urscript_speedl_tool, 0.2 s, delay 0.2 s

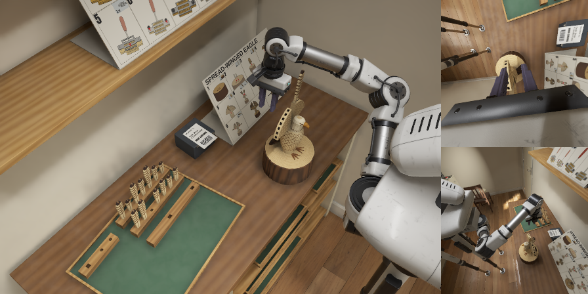R 137 978 963, -5 99 -12, -83 3 56, 28. Base. Camera 2209, -1 78 63, 100 1 0

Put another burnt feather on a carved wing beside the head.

speedl(in_tool([0.243, 0.172, 0.085, 0.02, -0.11, 0.01]), a=5)
rq_move(190)
set_base([0.000, 0.000, 0.00])
